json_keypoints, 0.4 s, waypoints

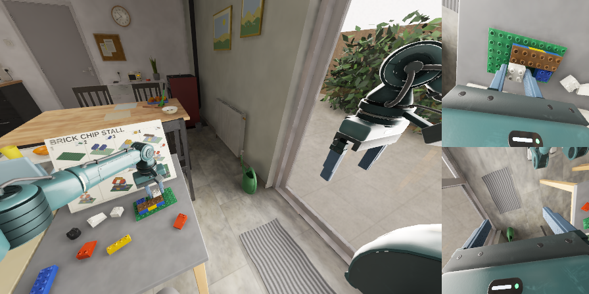R 274 -382 315, 0 0 -100, 0 100 0, 110. L 602 108 41, -1 0 -100, -29 96 0, 36. Base. Camera 114 -27 540, 80 -25 -54, -30 -95 0
{"right": {"points": [273.9, -382.1, 435.1, 273.9, -447.0, 315.1, 273.9, -317.0, 315.2]}, "left": {"points": [603.1, 108.3, 160.7, 594.0, 135.2, 40.8, 609.9, 81.7, 40.6]}, "base": [0.0, 0.0, 0.000]}

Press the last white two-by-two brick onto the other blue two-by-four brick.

{"right": {"points": [274.1, -382.0, 435.2, 274.0, -447.0, 315.1, 274.1, -317.0, 315.2]}, "left": {"points": [603.4, 108.0, 160.3, 593.7, 138.0, 40.5, 610.8, 78.9, 40.2]}, "base": [0.1, -0.2, 0.000]}
